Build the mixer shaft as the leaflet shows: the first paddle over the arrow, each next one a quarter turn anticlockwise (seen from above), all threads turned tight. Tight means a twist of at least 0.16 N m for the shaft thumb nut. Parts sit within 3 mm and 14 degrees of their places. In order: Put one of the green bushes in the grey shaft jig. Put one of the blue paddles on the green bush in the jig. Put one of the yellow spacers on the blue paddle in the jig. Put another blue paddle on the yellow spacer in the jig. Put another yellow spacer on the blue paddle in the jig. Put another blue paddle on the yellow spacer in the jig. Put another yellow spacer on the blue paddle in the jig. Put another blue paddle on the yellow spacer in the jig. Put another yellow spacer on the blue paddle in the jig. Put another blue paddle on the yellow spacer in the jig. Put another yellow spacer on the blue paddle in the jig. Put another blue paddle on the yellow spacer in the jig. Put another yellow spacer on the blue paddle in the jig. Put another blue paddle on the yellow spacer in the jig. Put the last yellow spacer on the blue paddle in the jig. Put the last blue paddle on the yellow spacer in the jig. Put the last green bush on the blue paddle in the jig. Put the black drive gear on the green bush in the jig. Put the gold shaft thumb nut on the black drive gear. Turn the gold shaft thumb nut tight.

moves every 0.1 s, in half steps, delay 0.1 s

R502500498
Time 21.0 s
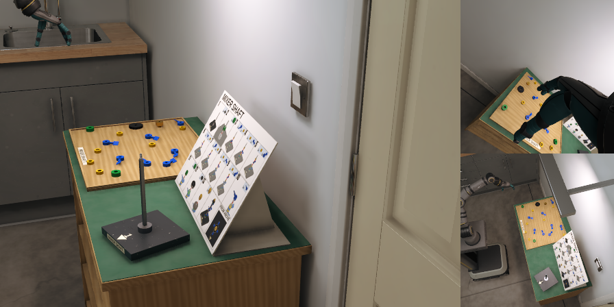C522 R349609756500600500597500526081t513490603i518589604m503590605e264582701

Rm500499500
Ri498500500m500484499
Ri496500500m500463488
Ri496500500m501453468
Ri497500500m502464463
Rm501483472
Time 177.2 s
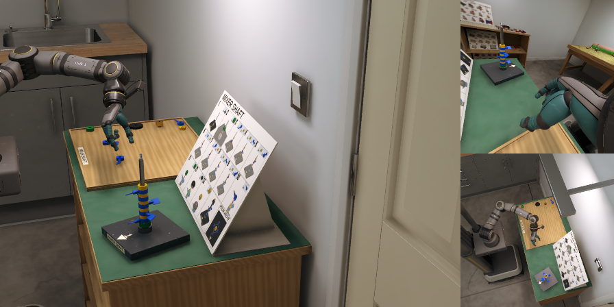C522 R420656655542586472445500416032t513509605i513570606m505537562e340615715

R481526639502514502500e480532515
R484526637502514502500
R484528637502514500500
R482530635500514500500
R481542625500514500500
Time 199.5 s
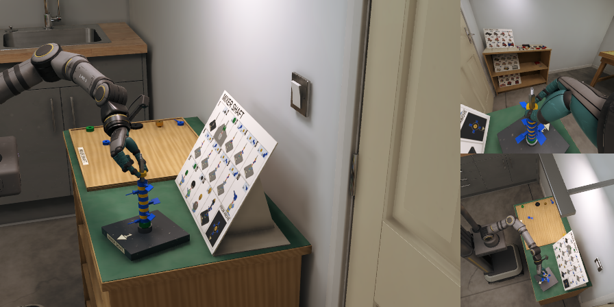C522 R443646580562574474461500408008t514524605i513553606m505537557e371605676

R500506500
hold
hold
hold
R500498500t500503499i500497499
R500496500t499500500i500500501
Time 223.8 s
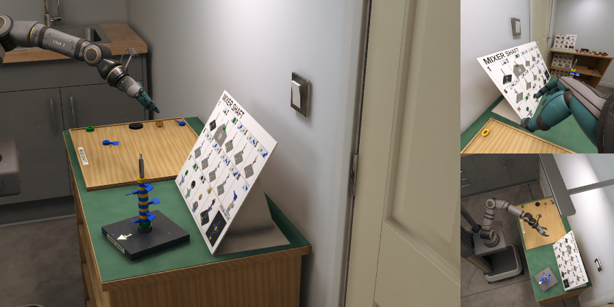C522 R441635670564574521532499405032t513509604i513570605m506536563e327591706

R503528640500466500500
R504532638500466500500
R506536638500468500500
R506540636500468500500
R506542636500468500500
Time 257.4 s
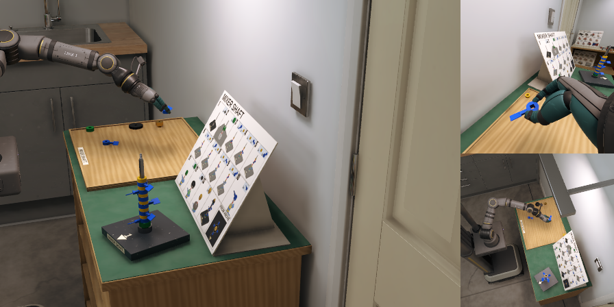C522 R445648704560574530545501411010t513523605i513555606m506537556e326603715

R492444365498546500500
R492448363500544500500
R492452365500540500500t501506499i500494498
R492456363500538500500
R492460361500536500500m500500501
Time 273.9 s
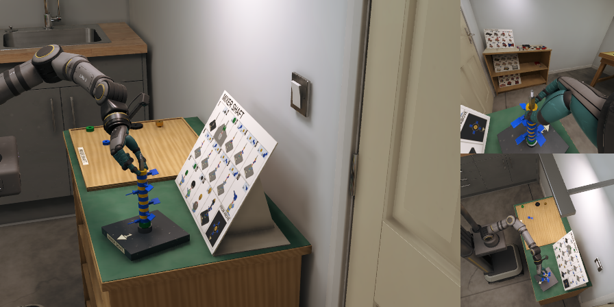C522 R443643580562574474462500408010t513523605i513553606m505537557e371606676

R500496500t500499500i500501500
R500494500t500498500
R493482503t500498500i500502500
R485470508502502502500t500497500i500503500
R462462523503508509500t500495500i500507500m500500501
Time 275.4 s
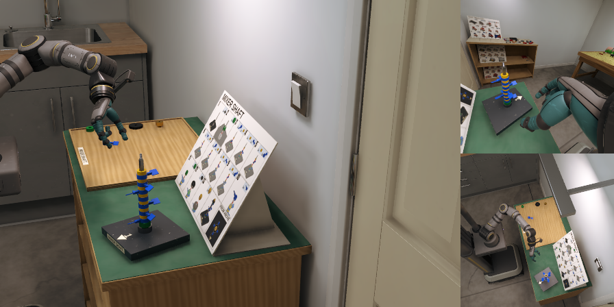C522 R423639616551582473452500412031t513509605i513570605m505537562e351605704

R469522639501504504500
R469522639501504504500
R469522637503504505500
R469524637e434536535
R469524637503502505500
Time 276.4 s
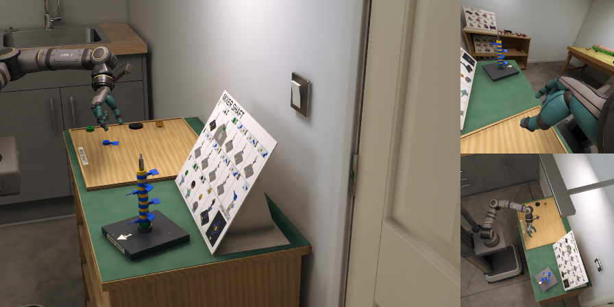C522 R411648671546585473449500414031t513509605i513570605m505537563e324618720

R468534635
R470534635502502502500e483524506
R470534633e491524505
R470534633502502502500e500520502
R470534633e512518502
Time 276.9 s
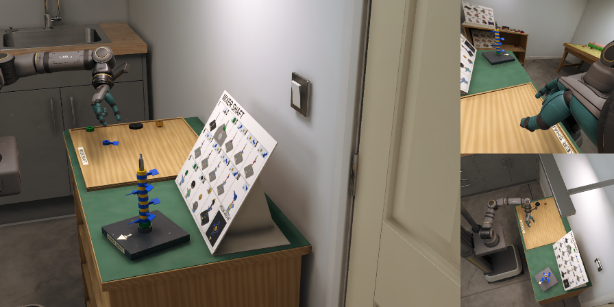C522 R404655699545585473448500415031t513509605i513570605m505537563e318623722

R470536633e524516502
R471538629502500502500e531516499
R470550617503502505500e539520496
R471560601e537526493
R475568569
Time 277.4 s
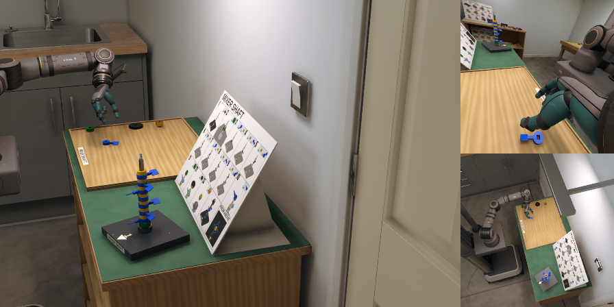C522 R398663725543586473447500415031t513509605i513570605m505537563e322626722

R482566540
R490548515
hold
hold
hold
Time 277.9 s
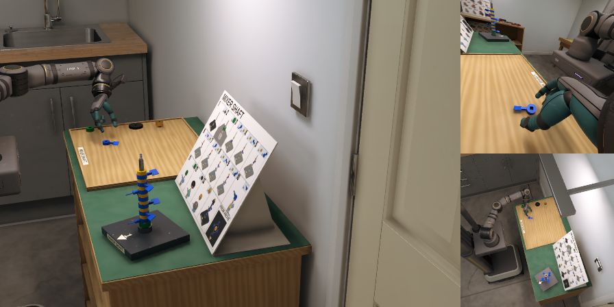C522 R394674734542586473447500415031t513509605i513570605m505537563e325631721

R502500498
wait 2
R496510487t500504500i500495501
R489520478
R486534472t500504500i500495500
R488542472t500504500i500495500
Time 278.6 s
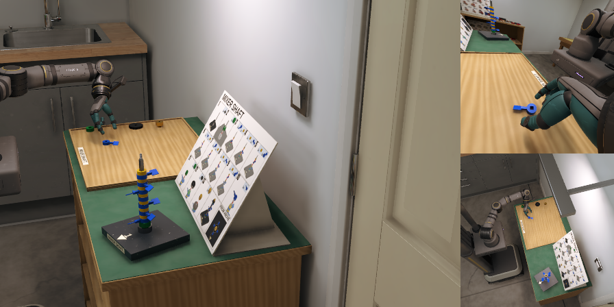C522 R393676733542587473447500415028t513511605i513566606m505537563e324632722

R493544479t500504500i500494500
R496540487t500504500i500494500
R499528494t500505500i500494500
Rt500505500i500493500
Rt500505500i500494500
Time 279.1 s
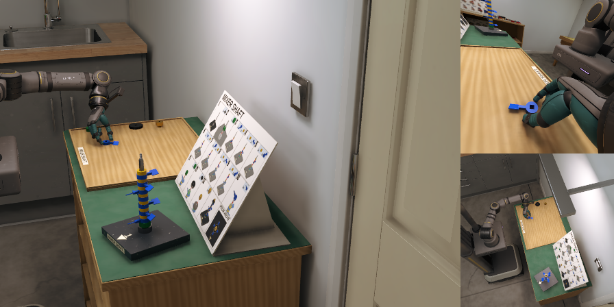C522 R392684729542587473447500415018t513517605i513559606m505537563e320635722

Rt499505500i500493500
Rt499506499i500492499
Rt499502499i500494499
R502502500t500505499i501492498m500500499
R502496500t500506498i501491497m500500497
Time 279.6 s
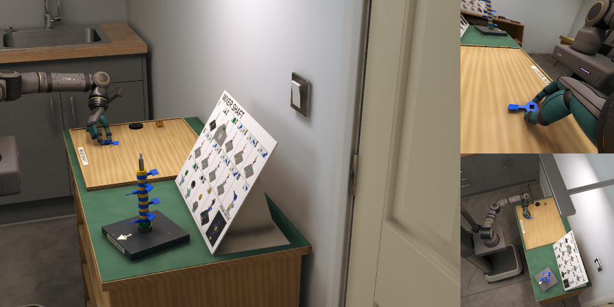C522 R391684729542587473447500415012t513521605i513554606m505537563e320635722

R502476500t501508499
R502456498500498500500m500500497
R503450496500494500500t501506499i501495499m500500497
R503458492500486500500e475488502
R506474489500476500500e459496502
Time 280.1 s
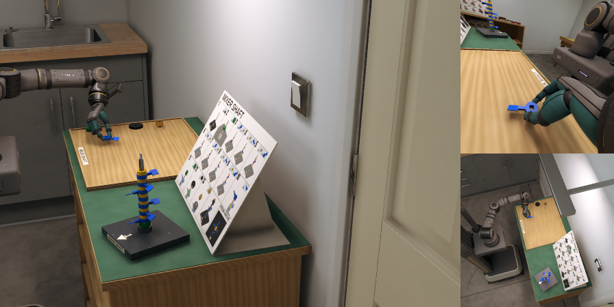C522 R392679729542587474448500415012t513520605i513553606m505537559e319632722

R508486485500466500500t500506499e445502500
R509494481500458500500
R509498479500452500500
R511498477500450500500
R511498477500450500500
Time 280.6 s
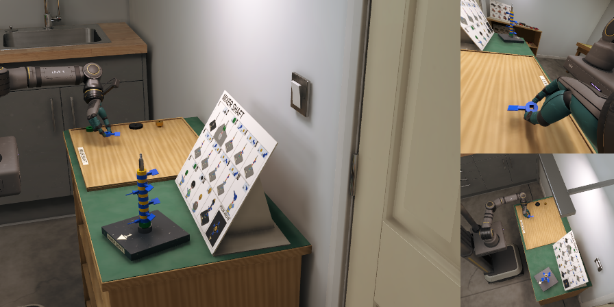C522 R393676727547587484468500405012t513521605i513553606m505537557e309632722

R511498477500450500500
R511498477500450498500
R513498480500450498500
R513498480498450498500e448490484
R513500480498450500500e456488485
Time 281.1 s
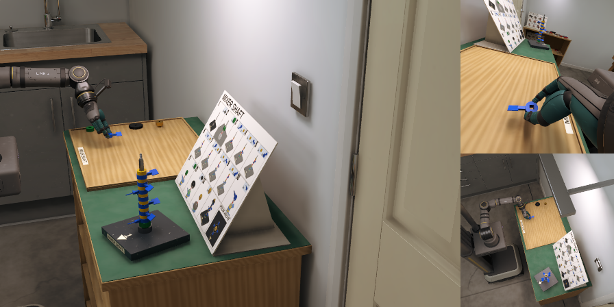C522 R396675723550587502503500400012t513521605i513553606m505537557e296630720

R513500478500450500500e464484486
R515498478500452500500e470472487
R515498478500452500500t501506499e474458486
R515500480500450500500e484446485
R515500480500450500500e492434485
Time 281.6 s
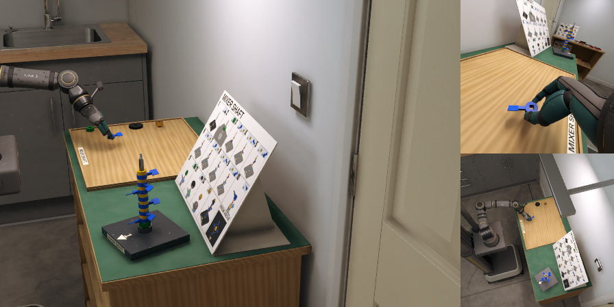C522 R398675720546587518537500407012t513521605i513553606m505537557e289625717

R515498478500450500500e506422485
R515498478500450500500e523400479
R515498478500450500500
R515500480500452500500
R513502482500458498500
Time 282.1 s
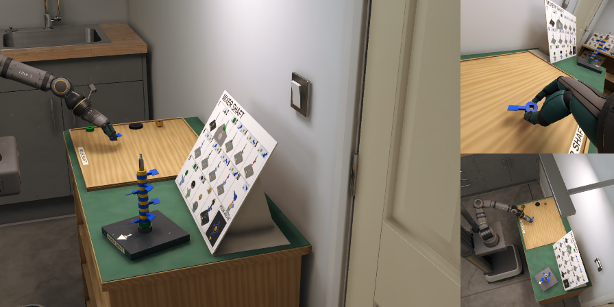C522 R401675717537587533567501425012t513521605i513553606m505537557e291608714

R510508485500468498500
R507520491500478498500
R505532495
R504540501
R502540500
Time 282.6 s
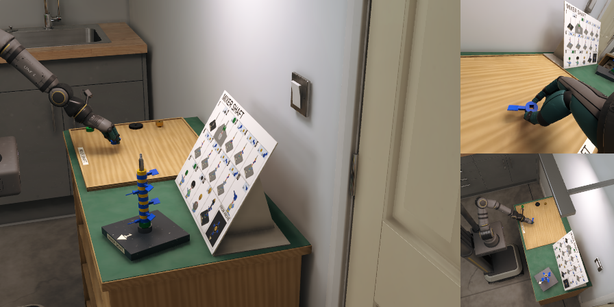C522 R402678714529587540581500441012t513521605i513553606m505537557e308586704

R502530500t502506499
hold
hold
hold
hold
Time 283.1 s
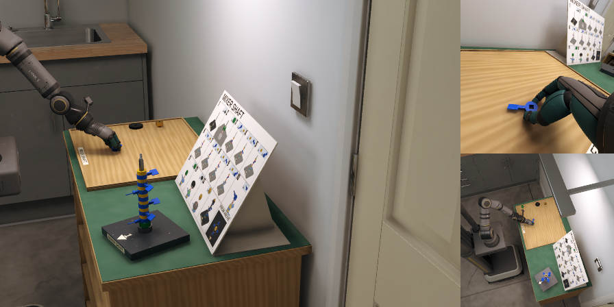C522 R402684714529586541581500442012t514521605i513553606m505537557e314586704

R500500500t500505499i500495499
Rt500502500i500498500
R500498498t500499500i500501500
R502494498t500498500i500501500
R502478498t500498500i500502500
R502464498500502500500t500498500i500503500
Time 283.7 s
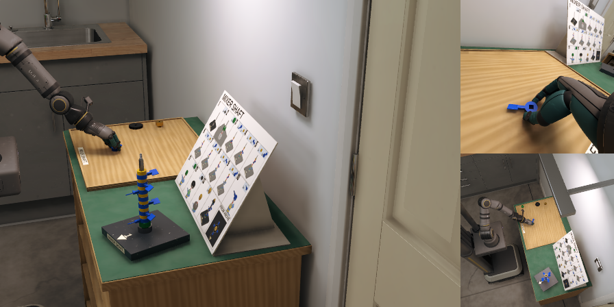C522 R402684714529587541581500442014t514519605i513554606m505537557e314586704

R501462496500508500500t500495500i500507500m500500501
R502468498500516500500t499491499i500512499m500500502
R501478504500526500500t499489499i500513499
R503484509500536500500t499494500m500500504
R500490510500542500500
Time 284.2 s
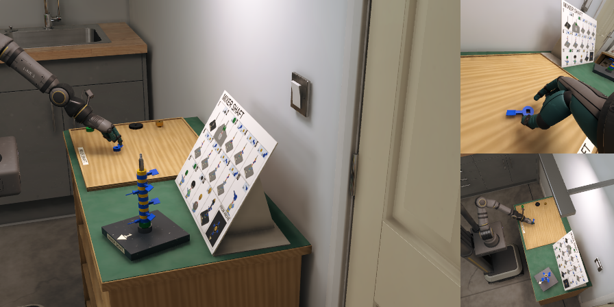C522 R402678714532587538577500436027t513511604i513566606m505537559e302593708

R501492508500548498500i500501500
R501496506500550498500t500501500
R501498504500550500500e491606521
R503498505500550500500
R503496505500550500500
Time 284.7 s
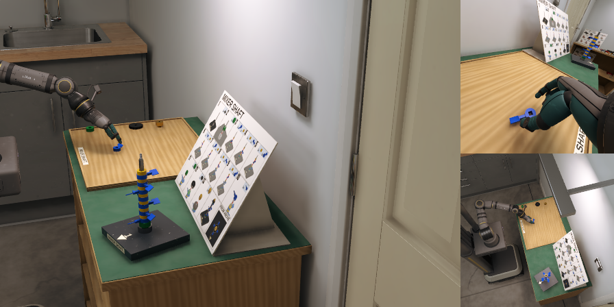C522 R403676716542586527554500416032t513509605i513570605m505537562e290621717

R503496505500550500500
R503498507500550500500
R503496507500550500500
R503498507500550500500
R503496505500550500500
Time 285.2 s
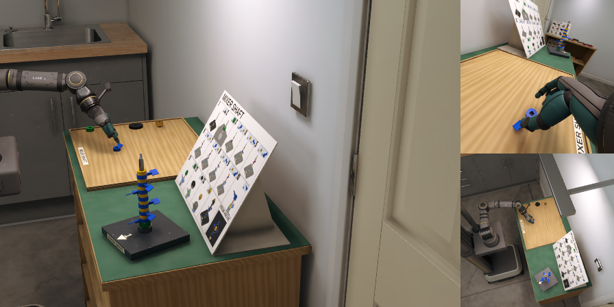C522 R403676717549586511522500402032t513509605i513570605m505537562e296631720

R503496505500550500500
R505496507500550502500
R505498507500550502500
R505496507500548500500
R505496507500548500500
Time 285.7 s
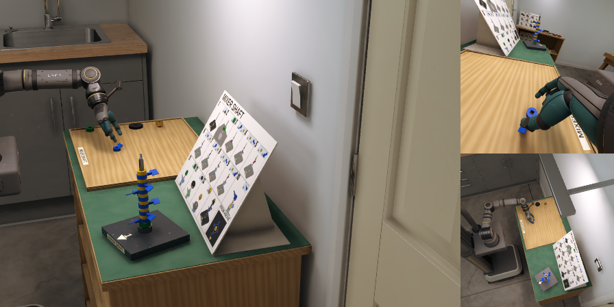C522 R404675718550587493486500401032t513509605i513570605m505537562e308633722

R505496507500548500500
R507498507502550500500
R507498507502550500500
R505498505502548500500
R505496505500542502500
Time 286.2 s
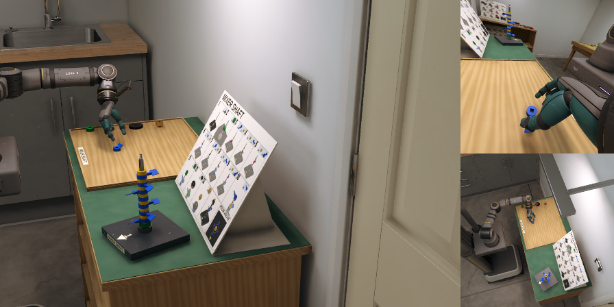C522 R405675719545586477454500411032t513509605i513570605m505537562e322633722

R504496503500532502500
R504498501500520500500
R502498500
hold
hold
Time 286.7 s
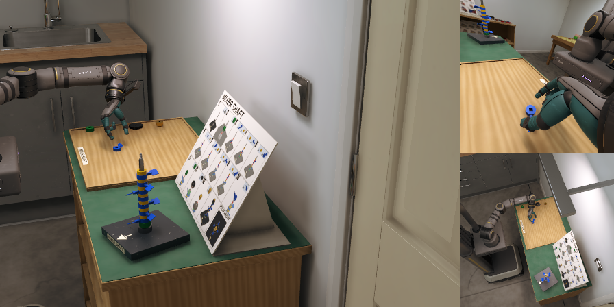C522 R405674719538586468436500423032t513509605i513570605m505537562e333632720

hold
hold
hold
R501500496
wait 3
R496510489t500502500i500498500e490512502
R491522480t500504500i500495500
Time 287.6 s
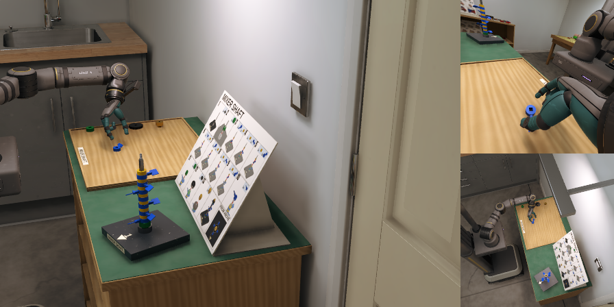C522 R405674719539586468436500423032t513509605i513570605m505537562e333632720

R487536476t500504500
R489544478t500504500i500495500
R492544485t500504500i500495500
R495538491t500504500i500495500
R499526496t499504500i499495500
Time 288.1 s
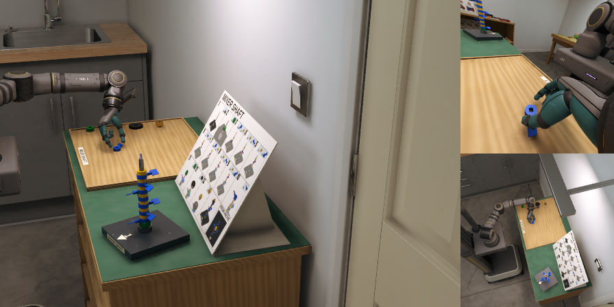C522 R403681716539586468436500423024t513514605i513563606m505537562e329636721

Rt499504500i499495500
R500504498t500505500i500495500
Ri500494500
Rt499506500i500494500
Rt499506500i500493500
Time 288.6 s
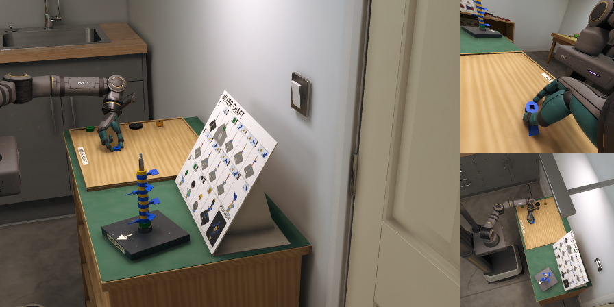C522 R403684716539586468436500423016t513519605i513557606m505537562e329637721

Rt499506500i500492500
Rt500503499i501495499
Rt500506498i501492497m500500498
R504496499i501492497m500500497
R505476497t500509498i501490497
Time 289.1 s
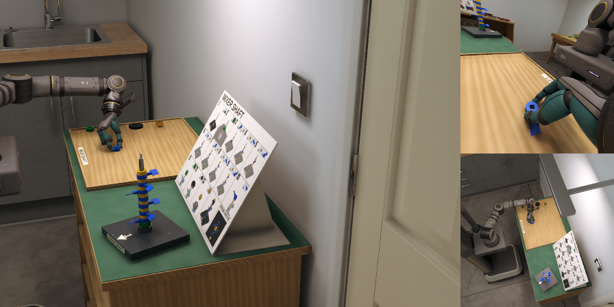C522 R402684715539586467436500423011t513522605i513554606m505537562e329637721

R506454489m500500497
R509438467502496500500t500507499i501492499
R513434441500490500500m500500498e475480506
R521436412500484500500
R526438391500480500500t501508499
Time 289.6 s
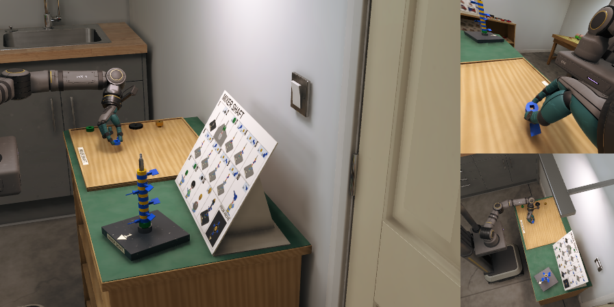C522 R404676712539587469437501422011t512521605i513553606m505537558e327633721

R530438379500480500500
R531438373500478500500
R531440371498478500500e496474499
R531440371498478500500i501492497e502478498
R531440371498478500500t501509498i501491497m500500499
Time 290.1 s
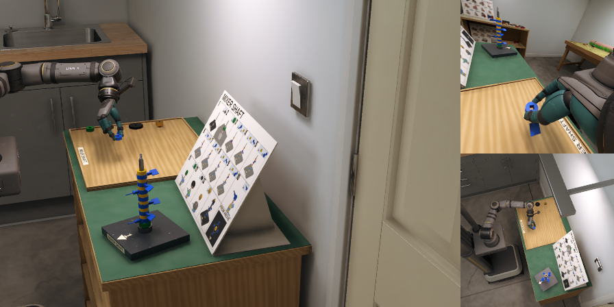C522 R410664689543587475449501414011t513521605i513553607m505537557e323628722

R531440371498478500500
R531440371498478500500
R531440371498478500500m500500499
R531440371500478500500
R531442371500478500500
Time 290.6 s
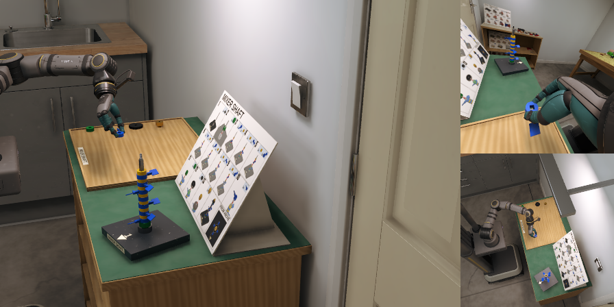C522 R416652664546587482463500407011t513521605i513553606m505537556e327620720

R531442371500478500500
R531444371498478498500
R532446369498478498500
R532450369498478498500e558432438
R534454368500478500500e560430426
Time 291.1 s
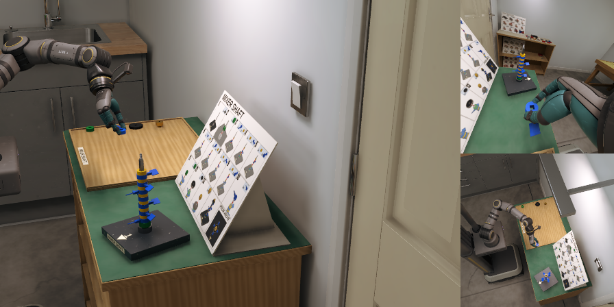C522 R422640639548587489478500403011t513521605i513553606m505537556e338606712

R534458366500478500500
R535464364500478498500
R535468364498476498500
R537472364498476498500
R537476364500476498500
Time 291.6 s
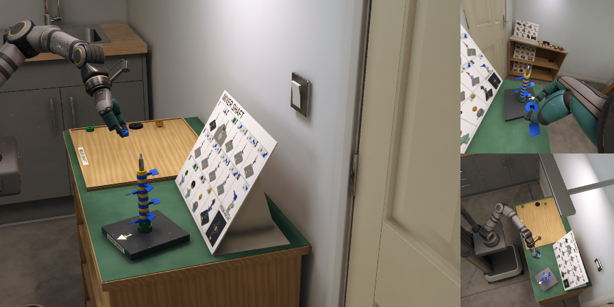C522 R429632612549587497493501400011t513521605i513553606m505537556e349592695

R537480364500478498500
R534484368500478498500
R529488385500482498500
R524492407500484498500
R517496442
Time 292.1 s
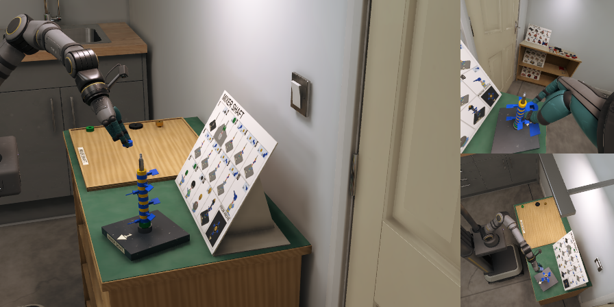C522 R435629585549587504508500400011t513521605i513553606m505537556e357584669

hold
Rt501508498i501493498
hold
Rm500500501
hold
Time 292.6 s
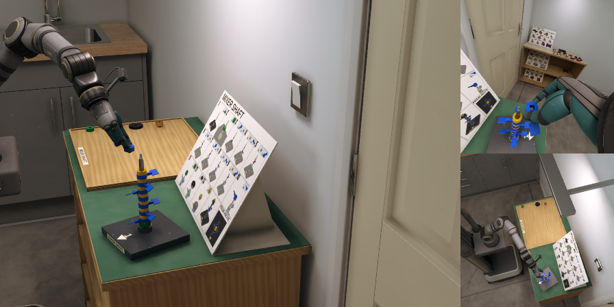C522 R437628578549587507513501401011t513522605i513553606m505537556e359585662

hold
hold
R500500502
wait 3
R522502503500502500500
R540508506500504500500
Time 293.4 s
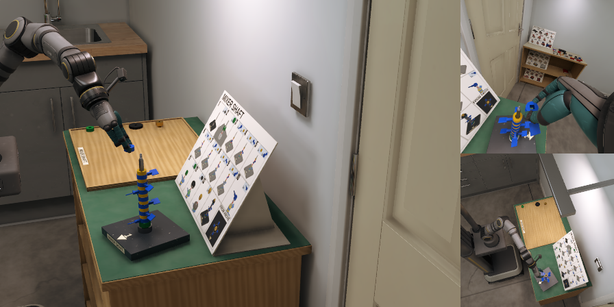C522 R437628578550587507513501401011t513522605i513553606m505537557e359585662

R544520507500506500500
R534532505e528532504
R518540503e519524505
R508546501
R502550500
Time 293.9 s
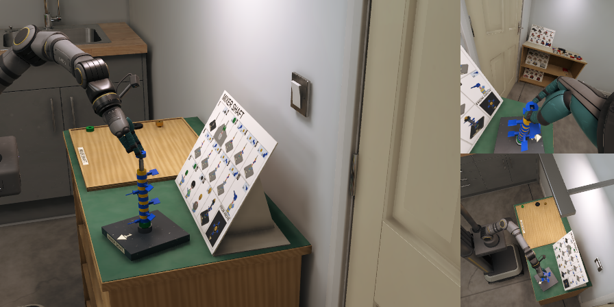C522 R444633579550587505510501400011t513522605i513553606m505537557e364590662

R500552500
R500538500
R500522500
hold
hold
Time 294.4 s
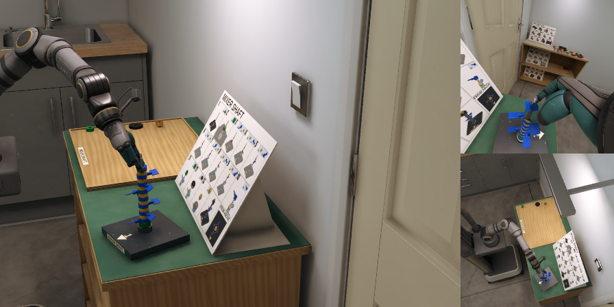C522 R444641579550587505510500400011t513522605i513553606m505537557e365592662

hold
Rt500504499i500496499
R502498500t499500500i500499500
Rt500499500i500501500
R500494500t500498500i500502500
R494484499t500498500i500502500
R482470499t501497500i500503500
R455462501t500493499i500509499m500500502
R432462510500498500500t500489499i500513499m500499503
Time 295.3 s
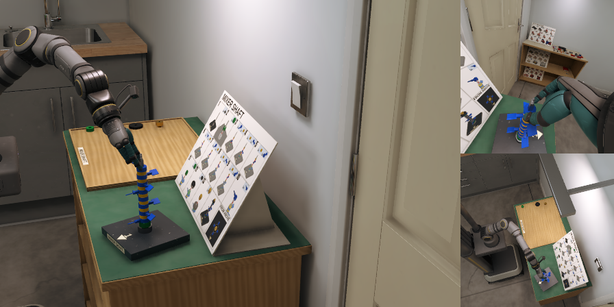C522 R442638579550587505510501400016t513518605i513557606m505537557e364591662

R420470533500496500500t500488499i500514499m500500504
R424482559500494500500t500493500m500500503
R440498592500492500500i500504500m500500503
R454510618502490502500e426470578
R464518634502490502500
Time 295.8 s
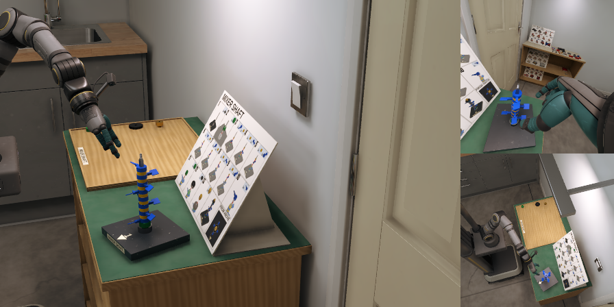C522 R428634589550586507513500401035t513507604i513572605m505536562e352580669

R467518643502490502500
R468518643500490500500
R468518645500488500500
R468518645500488500500
R470518645500488502500
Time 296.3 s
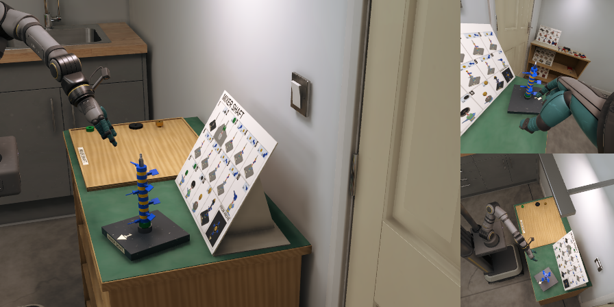C522 R421638617549586510520500402035t513507604i513572605m505536562e337578687

R470516643500488500500
R470516643500488500500
R468516643500488500500
R468518643502488502500
R469518641502486502500
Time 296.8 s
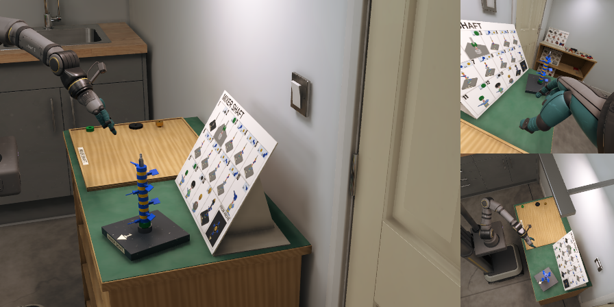C522 R415641646548586514528500404035t513507604i513572605m505536562e320587704

R469520641502484502500
R471522641500478500500
R471522641500474500500
R471524639500470500500
R471524637502466500500
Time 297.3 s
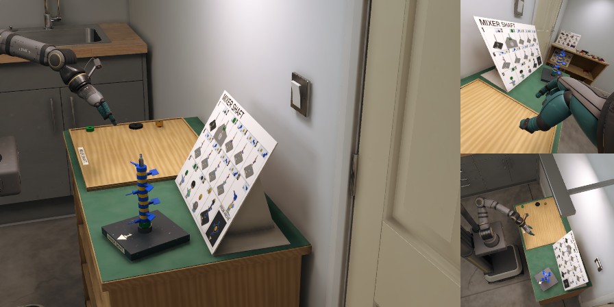C522 R409645675546586520541500409035t513507604i513572605m505536562e302598712

R471526637502462502500
R471528637502458500500
R471528639500454500500
R473528638500452500500
R473528638500452500500
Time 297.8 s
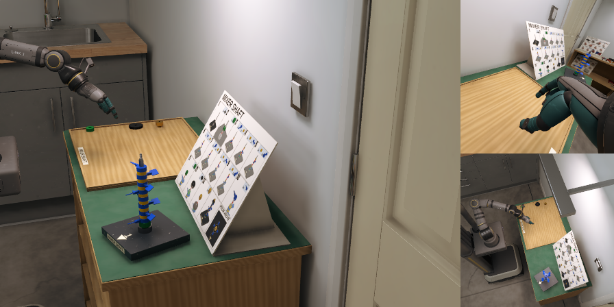C522 R403651704539587532564500423035t513507604i513572605m505536562e289601710

R473528638502454502500e488488486
R473528640502454502500
R473528640502454500500
R473528640502454500500
R473528638500452500500
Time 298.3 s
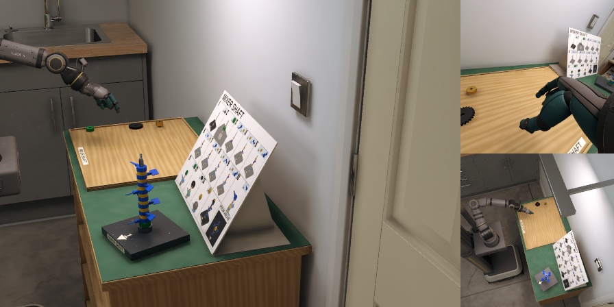C522 R397657733526587542585500448035t513507604i513572605m505536562e287599707

R473530638502452500500
R476532636502454500500
R480542631502456500500
R487554615502462500500
R495562584502470500500e555508524
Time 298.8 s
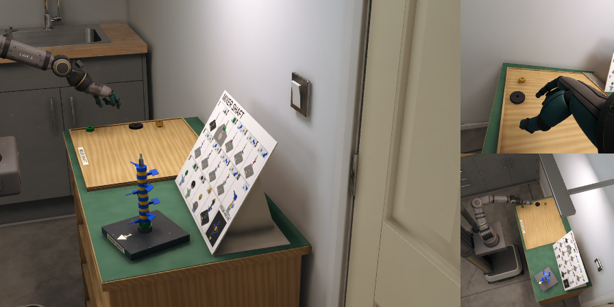C522 R391664760511587548597500477035t513507604i513572605m505536562e293597708

R504564553502482500500e549512522
R506546525
R507526509500496500500
hold
hold
